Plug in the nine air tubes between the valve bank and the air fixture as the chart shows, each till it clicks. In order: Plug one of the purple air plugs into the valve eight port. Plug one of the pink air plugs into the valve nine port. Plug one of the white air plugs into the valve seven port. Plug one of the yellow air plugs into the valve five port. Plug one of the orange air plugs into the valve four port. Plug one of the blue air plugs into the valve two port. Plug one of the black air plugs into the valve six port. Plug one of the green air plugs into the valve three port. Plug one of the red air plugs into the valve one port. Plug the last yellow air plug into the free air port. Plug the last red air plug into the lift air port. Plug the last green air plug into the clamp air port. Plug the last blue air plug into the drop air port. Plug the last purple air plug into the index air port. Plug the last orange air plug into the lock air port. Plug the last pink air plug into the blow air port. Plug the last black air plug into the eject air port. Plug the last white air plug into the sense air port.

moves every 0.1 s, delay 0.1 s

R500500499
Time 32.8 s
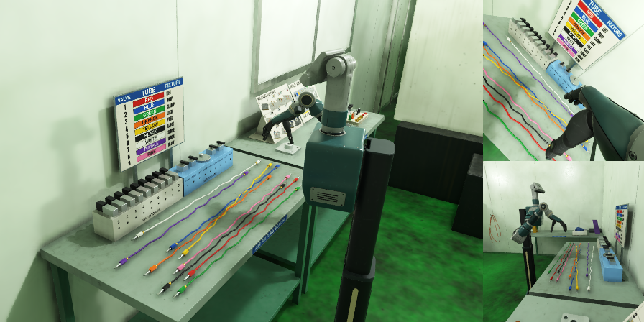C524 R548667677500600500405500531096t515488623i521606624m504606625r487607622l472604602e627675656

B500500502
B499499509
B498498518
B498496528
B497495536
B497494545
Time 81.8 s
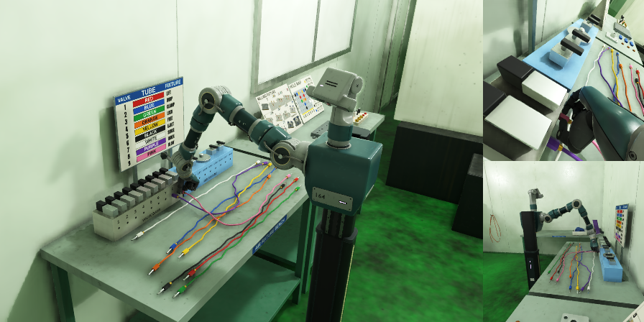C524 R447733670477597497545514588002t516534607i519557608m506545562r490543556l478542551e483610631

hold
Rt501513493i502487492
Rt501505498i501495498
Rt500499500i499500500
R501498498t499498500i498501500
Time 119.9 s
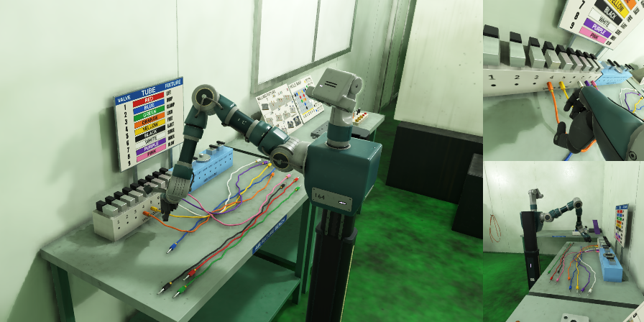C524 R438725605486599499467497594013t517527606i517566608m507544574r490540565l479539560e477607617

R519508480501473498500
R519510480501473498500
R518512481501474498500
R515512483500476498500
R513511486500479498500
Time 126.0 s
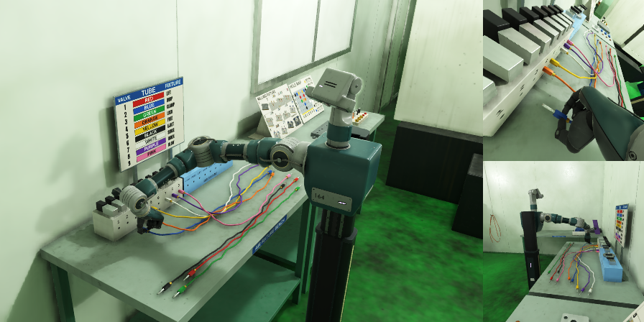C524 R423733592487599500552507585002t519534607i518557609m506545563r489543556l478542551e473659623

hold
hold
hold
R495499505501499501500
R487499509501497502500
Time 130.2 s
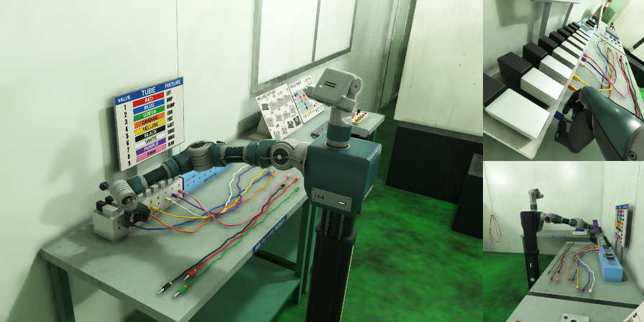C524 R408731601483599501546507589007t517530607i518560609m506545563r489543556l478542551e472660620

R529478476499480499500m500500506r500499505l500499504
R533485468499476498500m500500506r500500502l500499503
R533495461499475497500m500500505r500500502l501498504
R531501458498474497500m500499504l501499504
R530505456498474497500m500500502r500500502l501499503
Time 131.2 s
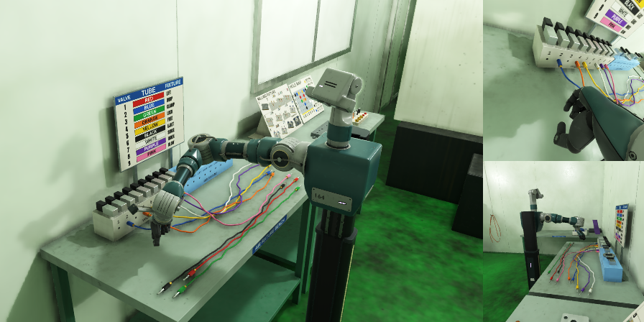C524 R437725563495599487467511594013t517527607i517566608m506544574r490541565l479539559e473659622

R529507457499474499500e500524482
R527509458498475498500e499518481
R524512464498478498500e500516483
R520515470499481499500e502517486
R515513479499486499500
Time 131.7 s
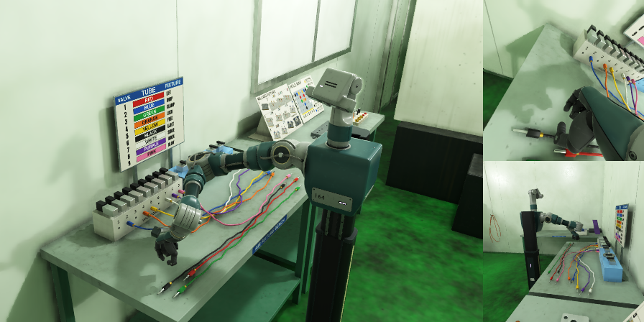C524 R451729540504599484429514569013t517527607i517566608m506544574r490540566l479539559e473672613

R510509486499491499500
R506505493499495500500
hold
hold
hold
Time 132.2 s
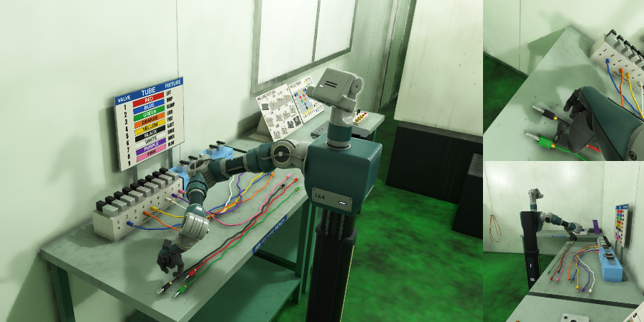C524 R455734533508598484420516557013t517527607i517566608m506544574r490540566l479539559e473676609

hold
hold
R500499501
hold
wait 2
R500505497501499502500
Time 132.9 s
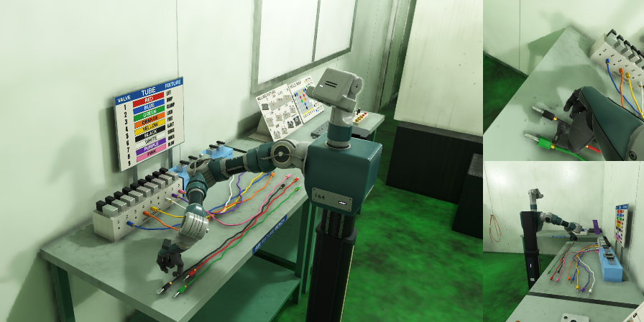C524 R455733533508598483420516557013t517527607i517566608m506544574r490540566l479539559e473676609

R499511494503497503500
R498516492503496504500
R497518492503496504500e501507490
R498517496502497503500e499502493
R500513499e499499497
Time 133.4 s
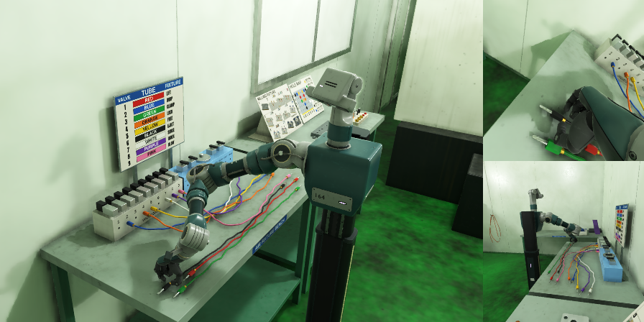C524 R453741530503599489416509553013t517527607i517566608m506544574r490540566l479539559e474680605

R501507501
hold
hold
hold
Rt501505500i501494500
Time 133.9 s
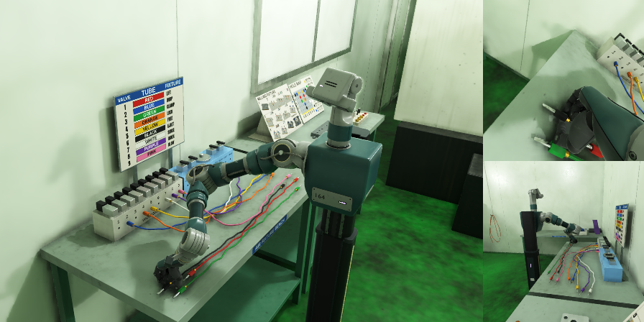C524 R453744530503599489416508553013t517527607i517566608m506544574r490540566l479539559e474680604

R501498500
Ri501494500
Ri501494500
Rt500501500i501494500
Rt500498499i500499499
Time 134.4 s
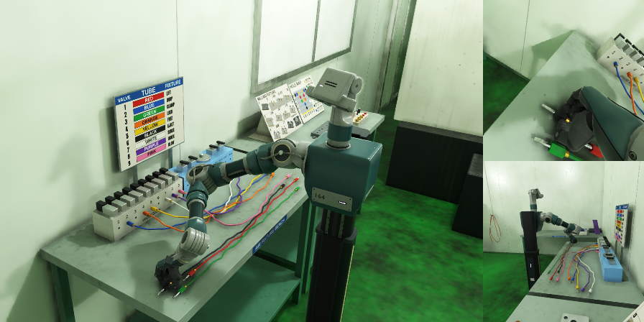C524 R453743530503599489416509553004t518532607i519558609m506544574r490540566l479539559e474680604

Rt501505496i501494495m500500499r500500499l500500499
Rt501513493i502489492m500500497r500500497l500500497
Rt501512494i502490494
Rt501514493i502487493m500500497r500500497l501500497
Rm500500497r500500497l501501498
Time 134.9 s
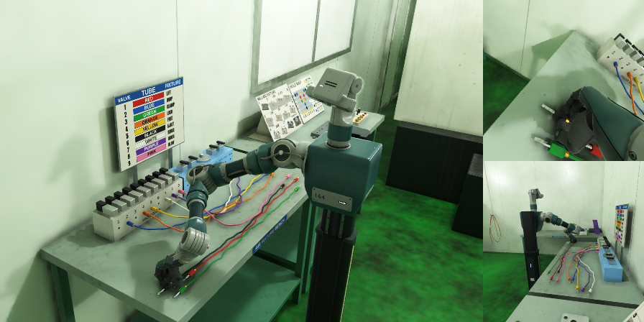C524 R453743530503599488416509553003t519533606i519557607m506544571r490540563l479539557e474680604

Rt500514492i501486492m500500497l501501498
Rt501515491m500500497r500501497l500500498
hold
R502498500t501516490i501485491m500500497r500501498l500501498
R502494500
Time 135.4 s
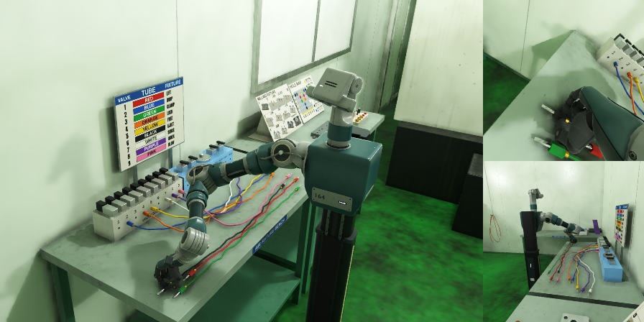C524 R453743530503599489416509553002t518533607i520557608m506544567r490541559l479540554e474680604

R501488503500502500500t502517489i502484490m500500497r500501498l500501498
R501481509500505500500
R501474518500510501500
R501469529500516501500m500501499r500501499l500501499e492471516
R500471539500520500500
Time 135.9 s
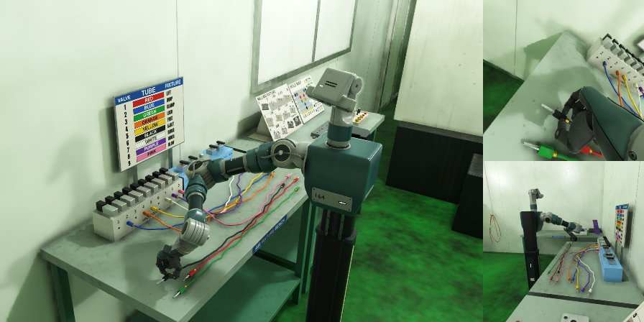C524 R453734535501599488421508561002t518533607i519557608m506544563r490542557l478541551e472676607

R499479548500523500500
R499488555501524500500
R498493557501524500500
R498496557501524500500
R499497556500523501500
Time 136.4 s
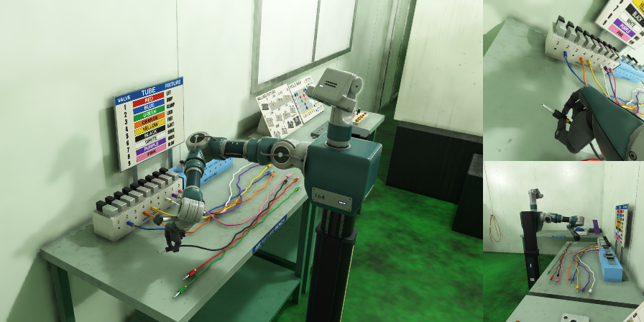C524 R452727562496599489453507588003t519533607i519557608m506545563r490543556l478542551e471654621

R498497556500523501500
R498496556501524500500
R498496557501524500500
R498496557500523500500
R498497557500523500500
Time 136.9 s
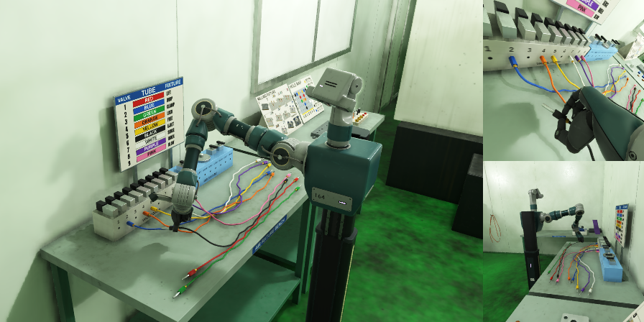C524 R451726592491599493494506600003t519533607i519557608m506545563r490543556l478542551e476624627

R498497557500523500500
R498497557501523500500
R498496556501523500500
R496502549500521500500
R493512538500518501500
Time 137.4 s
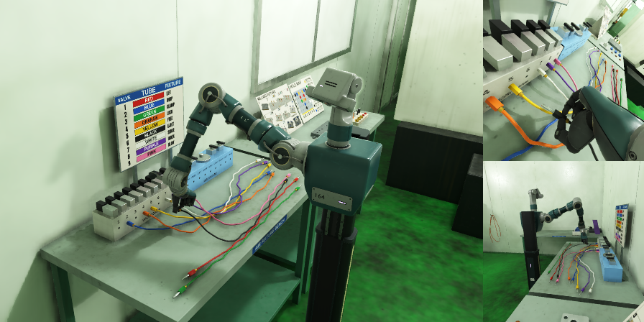C524 R450725621489599499536505593003t519533607i519557608m506545563r490543556l478542551e483609628

R492519524501513500500
R493518512501508500500
R496513504500504500500
hold
hold
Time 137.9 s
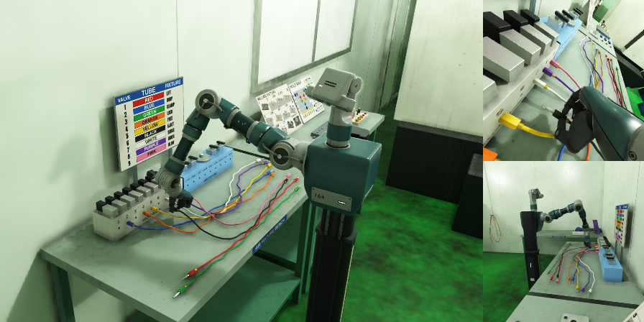C524 R446733631489599501551505586003t519533607i519557608m506545563r490543556l478542551e480614629

R501499500
hold
R497500502501499501500
R490500505502498503500
R484500508503496505500
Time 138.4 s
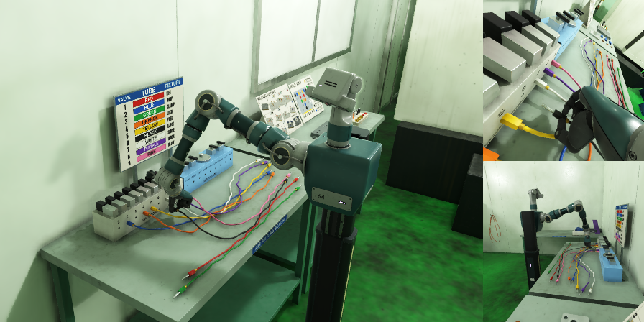C524 R445733632488599501550505586003t519533607i519557608m506545563r490543556l478542551e480615629

R481500511503495506500
R484500510503496505500
R488499507
R492499504
R494499504
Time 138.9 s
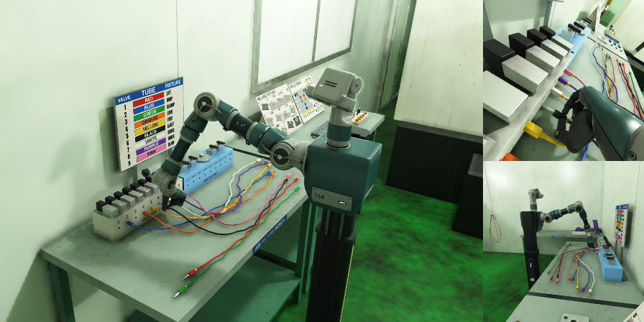C524 R437733636481598505545504589003t519533607i519557608m506545563r490543556l478542551e479617628

R496499503
hold
hold
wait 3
R502499499
hold
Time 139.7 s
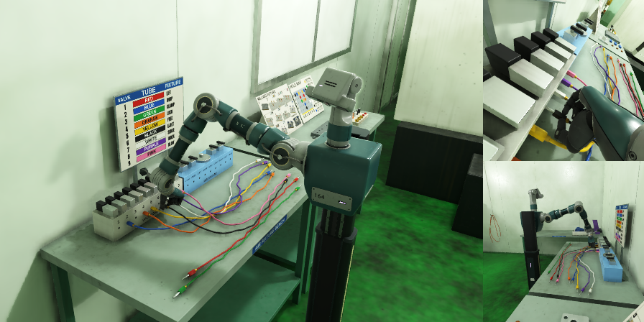C524 R435733637481598505545505589003t519533607i519557608m506545563r490543556l478542551e479617628

hold
R501499499
hold
Rt500517489
R497499502
R493499504
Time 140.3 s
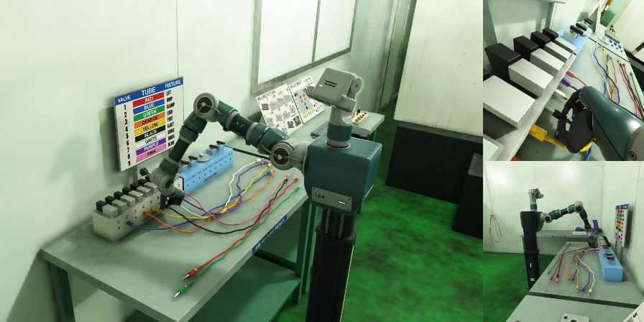C524 R435733637481598505545504589003t519533607i518557608m506545563r490543556l478542551e479617628

R491499505
R489499506
R489499506
R488498506500499501500
R488499506
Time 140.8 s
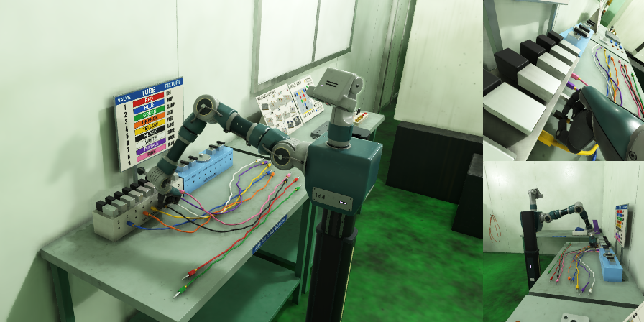C524 R432733639481598505546504589003t517534607i518557608m506545563r490543556l478542551e478619628

R490499505
R493499503
hold
R497499501
R499499499
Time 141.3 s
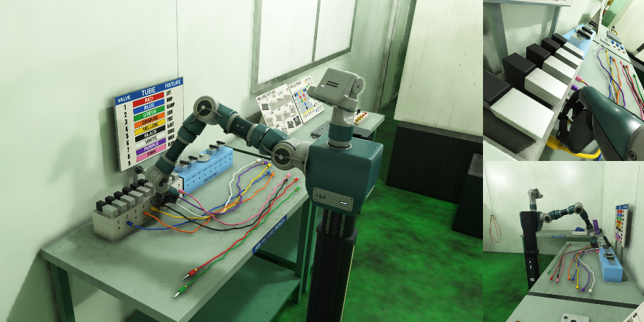C524 R430733641481598505545505589002t516534607i518558608m506545563r490543556l478542551e478621628

R501499498
R503499497
hold
hold
Rt502513492i502487493
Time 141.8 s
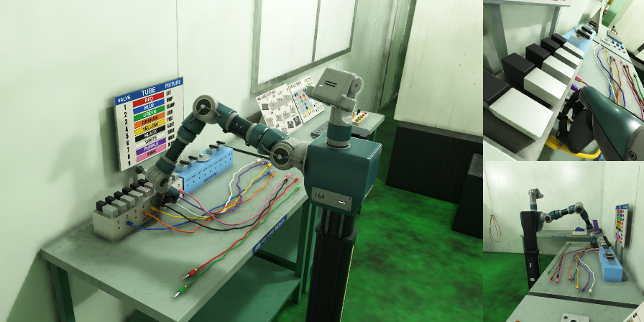C524 R430733641480598505545505589002t516534607i519557608m506545563r490543556l478542551e478619628

Rt501505498i501495498
Rt499500500i499500500
R500497499t498499500i496501499
R506493496t499497500i499502499
R512487493500499500500t499497500i499502499
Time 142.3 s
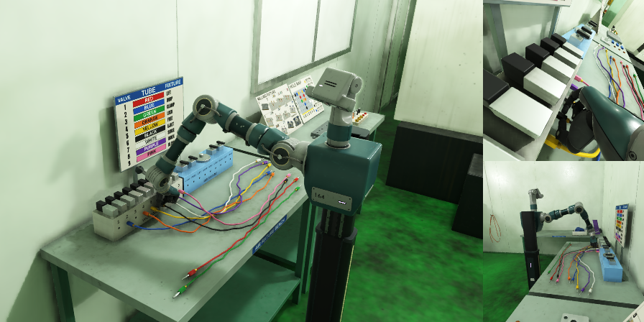C524 R430733640481598505545505589004t517533607i520559609m506545563r490543556l478542551e478619628

R521479488501494500500t499494500i498506499m500500502r500499501l500499501
R527476483501489499500t500496500i498506500m500499506r500499504
R529480470501484499500t501498500i499505500m500498507l501498505
R526489457502481498500m500499507r500499507l501499503
R521497448502480498500m500500505l500499503
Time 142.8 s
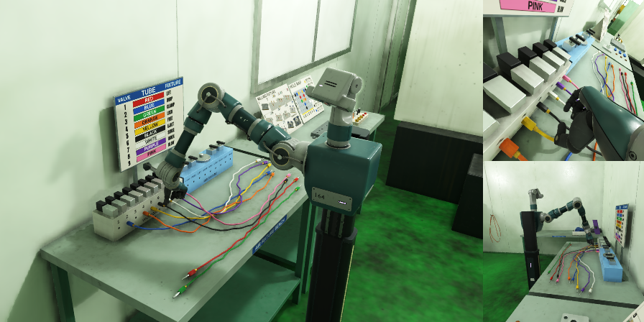C524 R440724632481598502531504595012t516527607i517566608m506544568r490541559l478540553e483607627

R518502445501480498500m500501504r500499505l500499504
R517504444501480499500m500500502e490519499
R517503444501481499500l501500503
R517503444501481499500
R518504445501480498500
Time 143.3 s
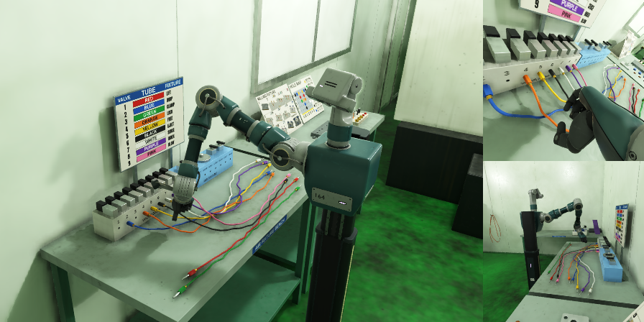C524 R449723603483599498496501600013t517528607i517567608m506543574r490540566l478539559e479612626

R518504445501480498500
R518504444501481499500
R517504444501481499500
R517504445501480499500
R517505445501480499500e501582484
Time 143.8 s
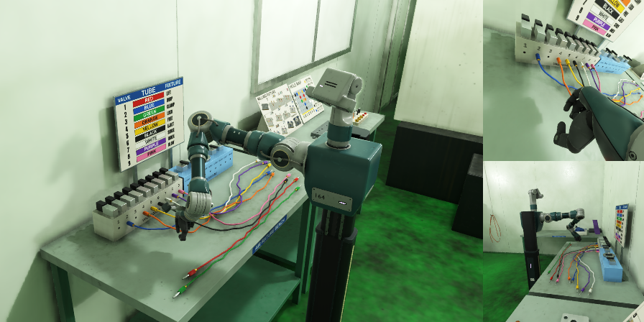C524 R457725573487599495461500592013t517528607i517567608m506543574r490540566l479539559e472640624

R518505446501481499500e501566472
R517505448501482499500e496538464
R515505451501483499500e493519462
R513508456501484499500e493510464
R512514461501485499500e495507468
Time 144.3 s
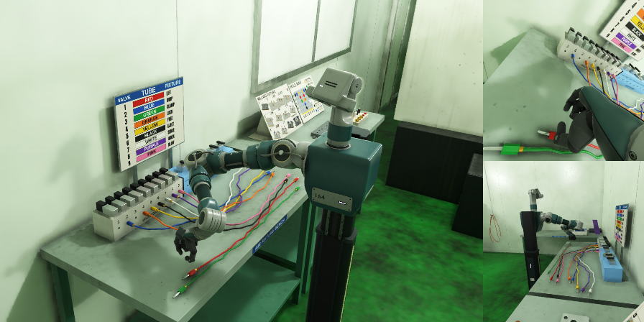C524 R464727545492599493433500574013t517528607i517567608m506543574r490540566l479539559e471669609

R510515469500487499500e497504475
R508512478500491499500e497500482
R505507488500495500500e498499490
hold
hold
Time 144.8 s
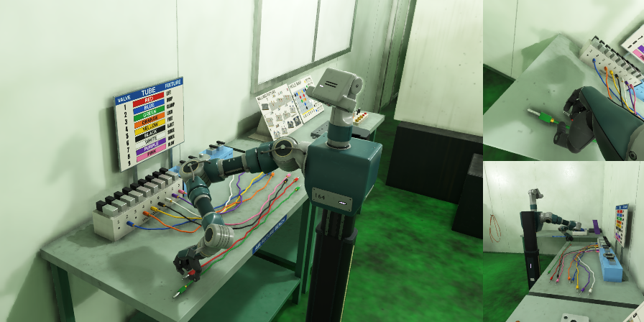C524 R468733530494600493419500559013t517528607i517567608m506543574r490540566l479539559e469671596

hold
hold
R499504496499497500500e499497498
R497510492499495500500e498496496
R495514491500494500500e499498495
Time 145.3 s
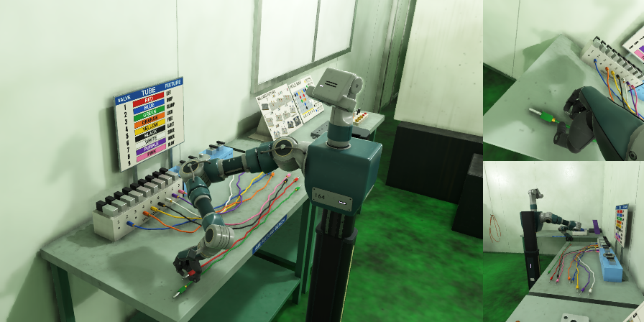C524 R468734529495600492418500558013t517528607i517567608m506543574r490540566l479539559e468671596

R495516491500494499500
R497515494
R500512498
R502507500
R502502501500500501500
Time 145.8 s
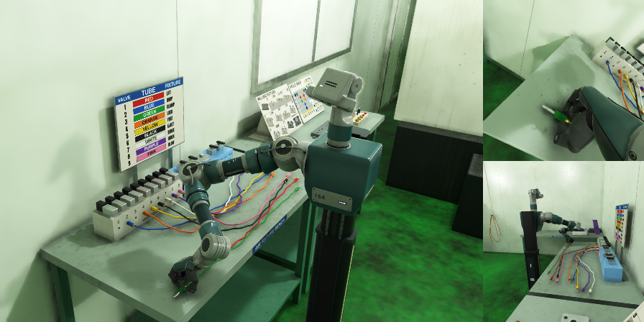C524 R466742526496600492414501551013t517528607i517567608m506543574r490540566l479539559e468672594

hold
hold
Rt500503500i500497500
Rt501505500i501494500
hold
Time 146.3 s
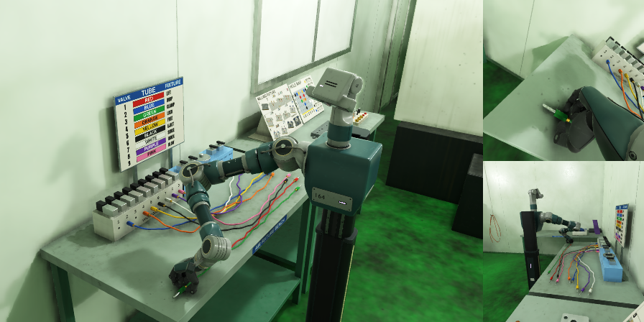C524 R466743526496600492414500551010t517529607i517565608m506543574r490540566l479539559e469672594

Rt500503500i500494500
Ri500494500
Rt500501500i501494500
Rt500499499i500499499
Rt501505496i501494495m500500499r500500499l500500499
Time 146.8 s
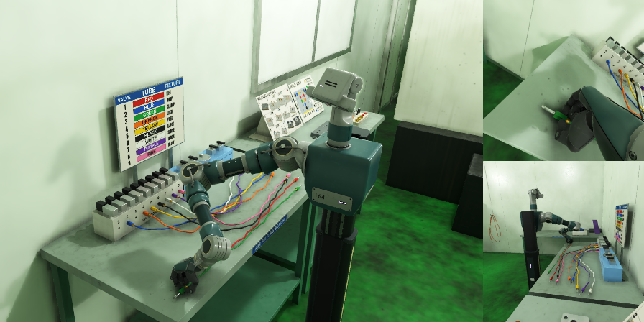C524 R466742526496600492414500551003t517532607i519557609m506543574r490540566l479539559e469672594

Rt501513493i502489492m500500497r500500497l500500498
Rt502517491i504484490l500500497
Rm500500497r500500497
Rt502518490i504483490m500500497r500500497l501501498
Rt501518489m500500497r500500497l501501498
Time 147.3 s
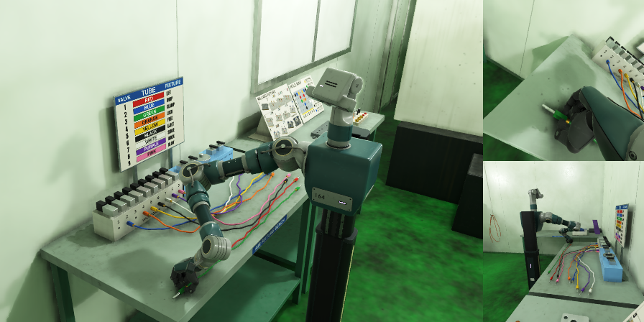C524 R466742526496600492414500551002t518533607i518557608m507543570r490540563l479539556e469672594

Rm500500497r500500497l501501498
R501499500
R501496500m500500497r500501497l500500498
R501491501
R499484505500504500500
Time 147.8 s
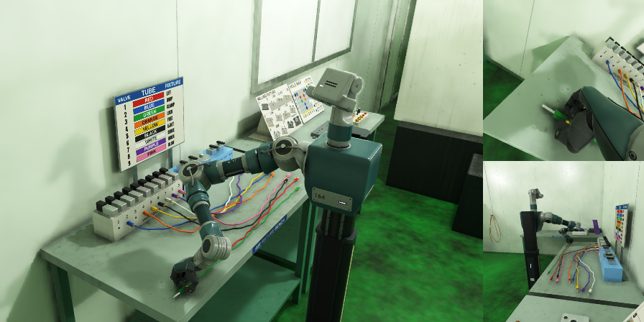C524 R466742526496600492414500551002t518533607i518557608m507543566r491541558l479540553e469672594

R496479511500508500500m500501498r499501498l500501499
R492474520499515500500
R488472529499521500500
R484477538499525500500
R481485543499526500500m500501499r500502499l500501499
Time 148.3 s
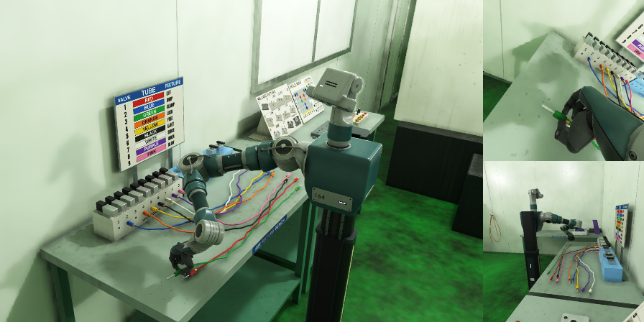C524 R461730536494599492429501571003t518533607i518557608m507544563r490542556l479541552e467666599

R480491546499526500500
R479495547499526500500
R478496548499527500500
R478496548499527500500
R479496548499527500500
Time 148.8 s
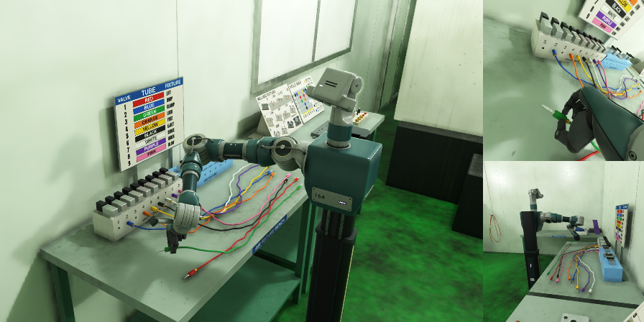C524 R450727560490599494471503596003t518533607i518557608m507545562r490543556l478542551e469654615

R479496548499526500500
R478496548499526500500
R478496548499526500500
R478496547499527500500
R479498546499526501500
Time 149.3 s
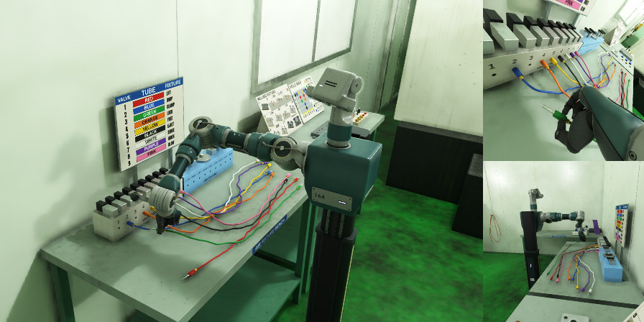C524 R438725586489599498518504598003t518533607i518557608m507545562r490543556l478542551e473641626

R481506538499522501500
R483514527499518500500
R488518515499513500500
R493516507500508500500
R498509502
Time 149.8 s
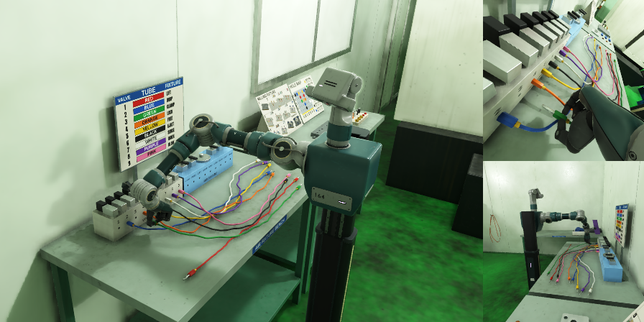C524 R429731601488599500550506586003t518533607i518557608m507545562r490543556l478542551e474639628

R500502501
hold
hold
R494500504501498502500
R487500508502497504500
R482500510503496505500
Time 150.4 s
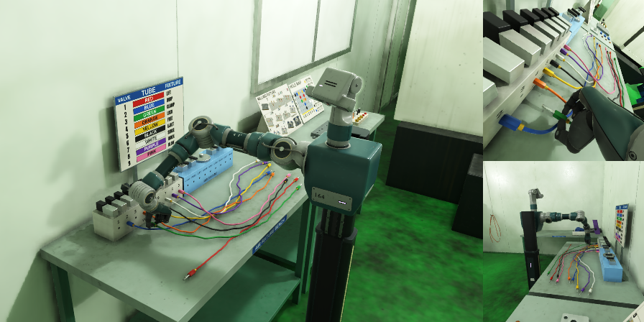C524 R427733602487599501551505586003t518533607i518557608m507545562r490543556l478542551e473641627

R481500511503496506500t501519488
R485499509502497504500
R491499506
R494499504
R495499504
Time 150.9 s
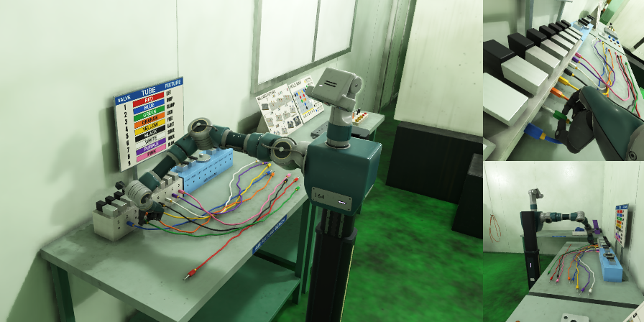C524 R419733607481598504545505589003t518533607i518557608m507545562r490543556l478542551e473642626

hold
hold
hold
R497499503
R493499505
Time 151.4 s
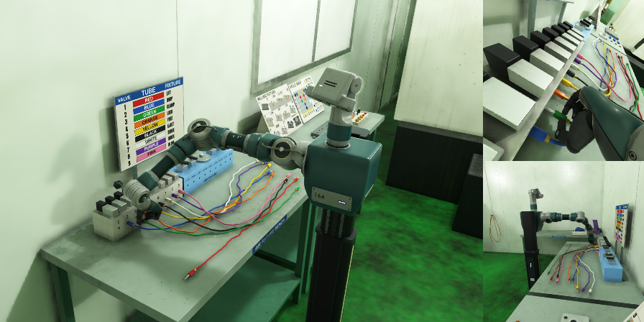C524 R417733608481598504545505589003t518533607i518557608m507545562r490543556l478542551e473643625

R491499506
R490499507
R490499507
R488499508500500501500
R488499508
